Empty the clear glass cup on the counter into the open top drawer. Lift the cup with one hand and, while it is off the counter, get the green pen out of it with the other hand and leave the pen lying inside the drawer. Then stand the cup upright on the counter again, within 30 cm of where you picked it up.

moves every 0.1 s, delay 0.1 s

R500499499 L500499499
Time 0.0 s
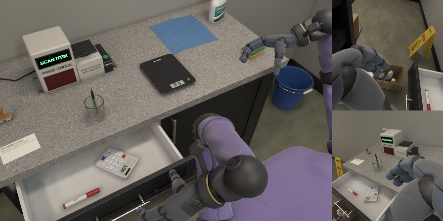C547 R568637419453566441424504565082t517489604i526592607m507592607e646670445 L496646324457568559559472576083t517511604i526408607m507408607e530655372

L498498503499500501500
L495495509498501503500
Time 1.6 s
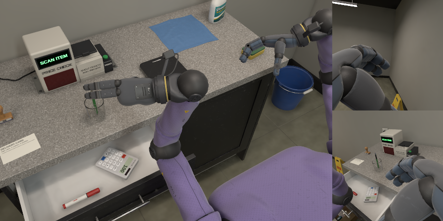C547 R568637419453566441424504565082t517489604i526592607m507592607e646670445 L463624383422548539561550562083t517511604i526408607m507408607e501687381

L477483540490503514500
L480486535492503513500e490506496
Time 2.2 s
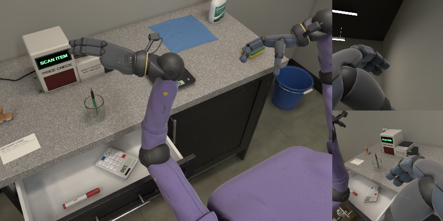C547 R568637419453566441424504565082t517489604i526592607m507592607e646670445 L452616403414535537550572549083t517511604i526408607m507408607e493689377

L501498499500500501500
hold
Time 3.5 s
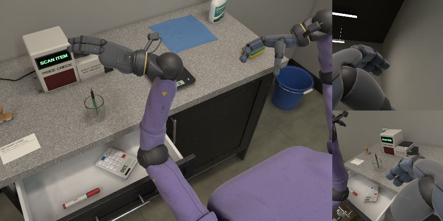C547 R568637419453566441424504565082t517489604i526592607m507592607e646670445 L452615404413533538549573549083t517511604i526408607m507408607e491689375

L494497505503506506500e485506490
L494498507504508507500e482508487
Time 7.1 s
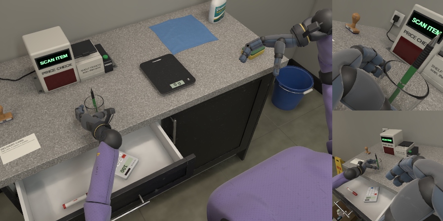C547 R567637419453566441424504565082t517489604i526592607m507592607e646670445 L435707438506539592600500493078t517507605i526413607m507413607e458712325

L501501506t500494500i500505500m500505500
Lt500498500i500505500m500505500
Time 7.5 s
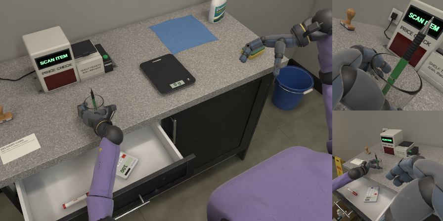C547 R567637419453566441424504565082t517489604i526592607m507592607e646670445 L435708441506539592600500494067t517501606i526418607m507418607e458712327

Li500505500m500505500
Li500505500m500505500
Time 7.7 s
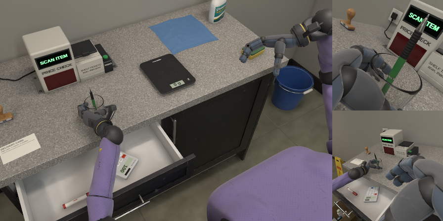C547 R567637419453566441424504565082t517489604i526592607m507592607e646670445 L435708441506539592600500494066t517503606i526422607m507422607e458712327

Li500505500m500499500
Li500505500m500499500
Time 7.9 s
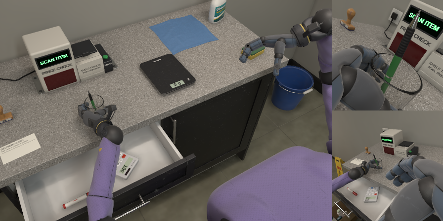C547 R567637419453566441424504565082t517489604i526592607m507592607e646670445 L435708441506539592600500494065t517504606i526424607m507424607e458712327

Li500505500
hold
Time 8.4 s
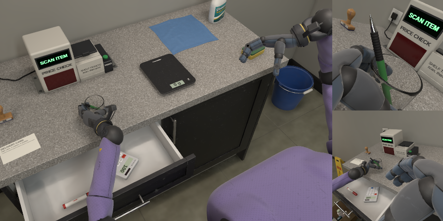C547 R567637419453566441424504565082t517489604i526592607m507592607e646670445 L436708441506539592600500494065t517504606i526424607m507424607e458712327

Lt501477501i500515497m500508499
Lt501467500i500522496m500512499
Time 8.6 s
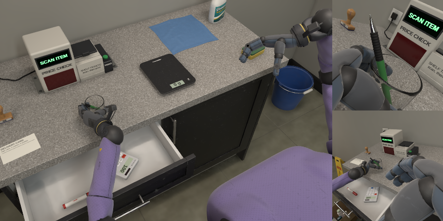C547 R567637419453566441424504565082t517489604i526592607m507592607e646670445 L436708441506539592600500494062t517502606i526425607m507425607e458712327

R501499499t500504501i500495500m500495500 L501497500i500522495m500512498
R497501499503499500500t500511501i500488500m500488500 L501491499t501473498i500524495m500514498e500494503
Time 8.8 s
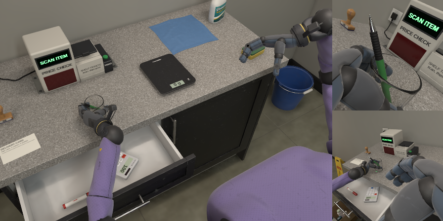C547 R567637419453566441424504565082t517489604i526592607m507592607e646670445 L436708441506539592600500494057t517497607i526425607m507425607e458712327

R492503498506498500500i500488500m500488500 L502483499500501500500
R487505497510497499500t500513500i500488500m500488500 L506473495499502500500
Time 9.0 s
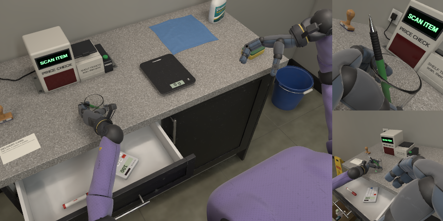C547 R566638419454568443424502564073t517496606i526585607m507585607e646670445 L436706441506539592600500494056t517496606i526425607m507425607e458711327

R482507496513496499500t500512500i500488500m500488500 L513467490497504499500
R479509496515496499500t500513500i500488500m500488500 L525470482493507499500
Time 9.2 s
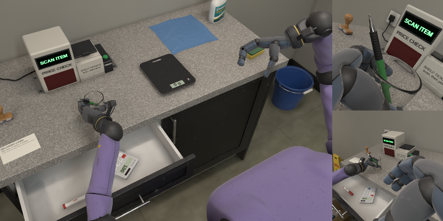C547 R561640419456574449421496562056t517504605i526576607m507576607e642669444 L438698439509541591600499491055t517497606i526426607m507426607e458707326

R478510496516496499500t500512500i500488500m500488500 L536480476490511498500
R478509496516495499500t500507500i500496500m500498500 L542488472489513497500e499487484
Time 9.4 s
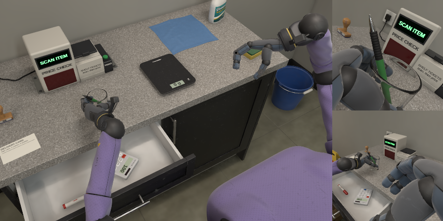C547 R558642418458579455420492559045t517510606i526570607m507570607e640668444 L443695436514546588599498486055t517497606i526426607m507426607e458706325

R478509497516495499500t500501500i500497500m500497500 L544491471488513497500e499488483
R478510497516496499500t500502500i500497500m500497500 L545493470488514497500e500489488
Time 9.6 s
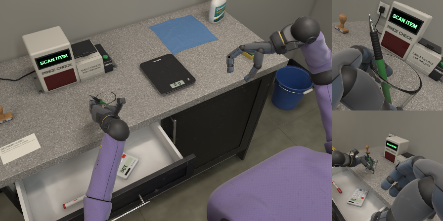C547 R552645418461585465417484554037t517514606i526567607m507567607e635667442 L455693428525554581596493475055t517497606i526426607m507426607e457701319

R478511497516496499500t501509499i500491498m500494499 L544494471487514497500e500492490
R478510496516495499500t500502500i500498500m500498500 L544493471488514497500e501490494
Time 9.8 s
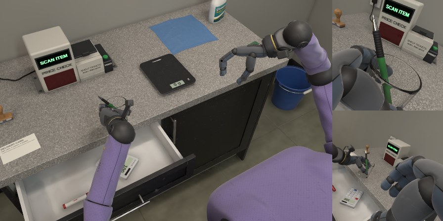C547 R546648418463589474415479549032t517516605i526564607m507564607e631666441 L464692421534560572593488466055t517497606i526426607m507426607e457700316

R478510496516495499500t500507499i500494499m500497499 L545493471488514497500
R478511496515496499500t499497500i500502500m500502500 L545493471487514497500
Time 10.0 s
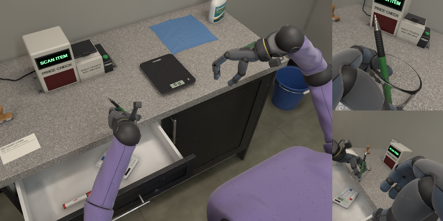C547 R541650417465592484413475543028t517519605i526562606m507562606e628666440 L474691415542565563589483458055t517497606i526426607m507426607e457698315

R478510495515496499500 L544493472487513497500
R479511494516495499500 L545493472488513497500
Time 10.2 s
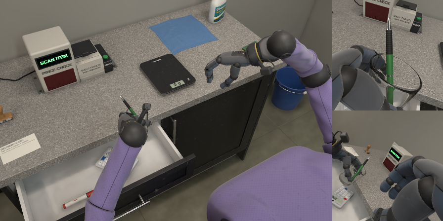C547 R538652417466594491412472539027t517519605i526562606m507562606e626665439 L481690410548568555585478453055t517497606i526426607m507426607e457697314

R479512492516495499500 L545494472488514497500
R480514490516495499500 L545493472487514497500
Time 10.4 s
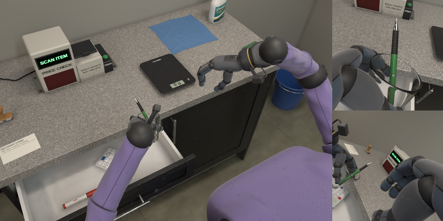C547 R533655416468595501410469532031t516517605i526564606m507564606e622665438 L490690404554572544580473447055t517497606i526426607m507426607e458695315

R481515487516496499500 L544493473488513497500e502488510
R483515485514496499500e488497492 L540494476489512497500e502487510
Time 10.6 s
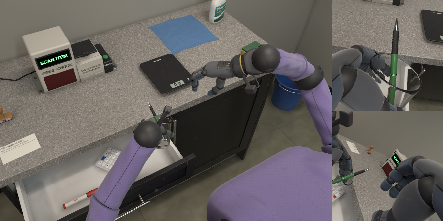C547 R528658414469594511409467525032t516516605i526564606m507564606e619665436 L499689397559574532574466442055t517497606i526426607m507426607e458693317

R485514483513496499500e488498492 L533495480490510497500
R490511486510497500500e490499494 L525496485493507498500
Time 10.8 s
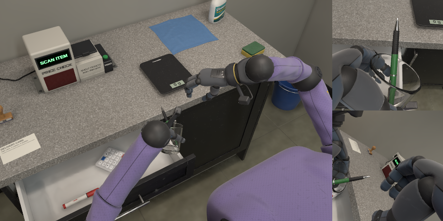C547 R524662411470593520408466519032t516516605i526564606m507564606e616664434 L507688392563575521568460439055t517497606i526426607m507426607e459690318

R494508489506498500500 L517497490496505499500
L510497495t499475499
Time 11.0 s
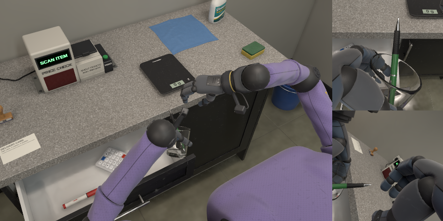C547 R522664409469592525407465515032t516516605i526564606m507564606e614663432 L512688389565575515565457437055t517497606i526426607m507426607e459688320

R501500498501500500500 L504497498499501500500
hold
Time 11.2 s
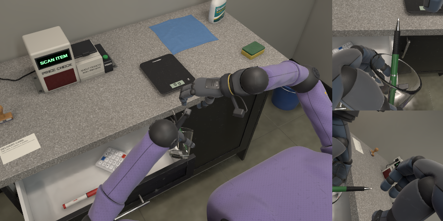C547 R521665408470592526407465514032t516516605i526564606m507564606e613663432 L513687388565575513564456437055t517497606i526426607m507426607e459688320

L501498500
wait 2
R502498499
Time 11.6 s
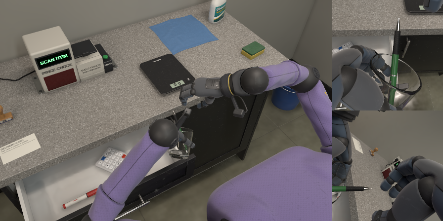C547 R521665408470591527407465514032t516516605i526564606m507564606e613663432 L513687388565575513564456437055t517497606i526426607m507426607e459688321

R503497499 L502499500
hold
hold
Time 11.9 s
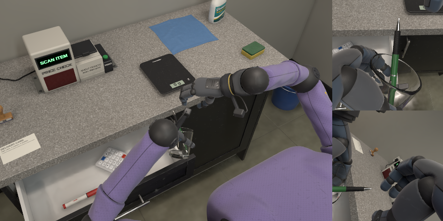C547 R521665408470591527407465514032t516516605i526564606m507564606e613663432 L513688388565575513563456437055t517497606i526426607m507426607e459688321

L501498500
hold
R502500499500499501500
R501501499501495503500
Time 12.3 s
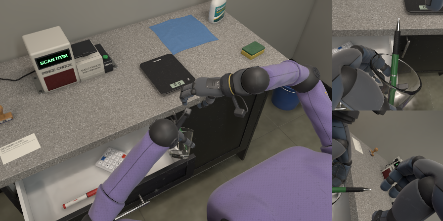C547 R521665408469591527407465514032t516516605i526564606m507564606e614663432 L513688388565575513563456437055t517497606i526426607m507426607e459688321

R500503499502490505500
R499504499502487507500
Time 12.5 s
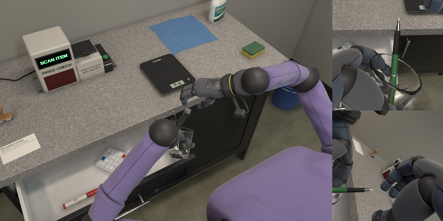C547 R521665408466590526408462509032t516516605i526564606m507564606e614665434 L513688388565575513563456437055t517497606i526426607m507426607e459688321

R498506499502485508500
R498506499503485508500
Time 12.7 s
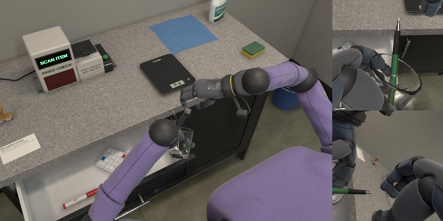C547 R521666408460589524409459501032t516516605i526564606m507564606e615668436 L513688388565575513564456437055t517497606i526426607m507426607e459688321

R498506498503485508500
R498505498503484508500
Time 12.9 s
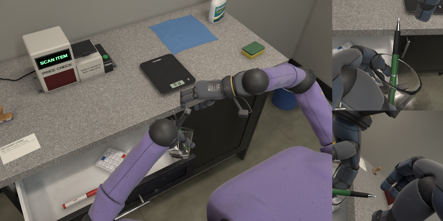C547 R519668407453585522412454490032t516516605i526564606m507564606e616672439 L513688388565575513564456437055t517497606i526426607m507426607e459688321

R498506499503484508500
R498506499503484508500
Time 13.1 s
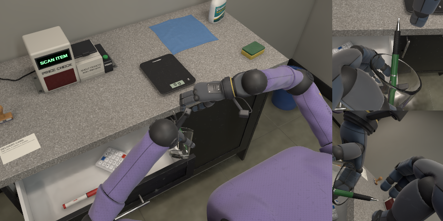C547 R518669407446582518416449479032t516516605i526564606m507564606e617677442 L513688388565575513564456437055t517497606i526426607m507426607e459688321

R497506498502484507500
R497506498502484507500
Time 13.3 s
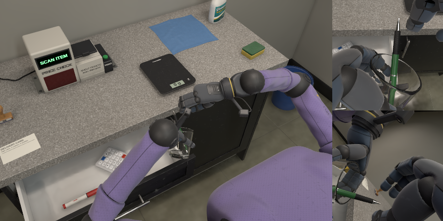C547 R518671407439578513423445468032t516516605i526564606m507564606e617683444 L513688388565575513564456437055t517497606i526426607m507426607e459688321

R497506499503485508500
R497507499503485508500
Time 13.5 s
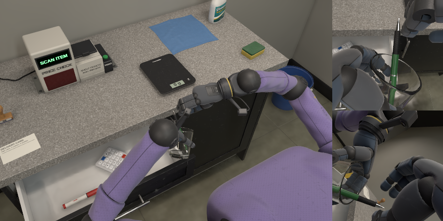C547 R516672406434575506430442459032t516516605i526564606m507564606e617688446 L513688388565575513564456437055t517497606i526426607m507426607e459688321

R496508498502485508500
R493510497502486507500
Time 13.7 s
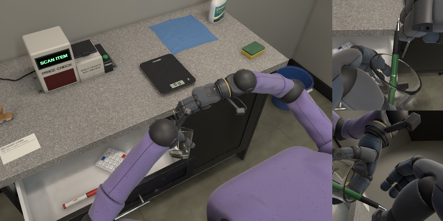C547 R515674406429571501438439450032t516516605i526564606m507564606e616693447 L513688388565575513564456437055t517497606i526426607m507426607e459688321

R491512496502489506500t500501500e489521497
R491511495t501510499i500494499m500497500
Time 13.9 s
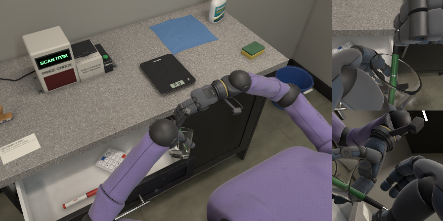C547 R514676406426567494447437443032t516516605i526564606m507564606e614699446 L513688388565575513564456437055t517497606i526426607m507426607e459688321

R493509495501498501500t500502500i500498500m500499500
Rt501512498i500492498m500496499
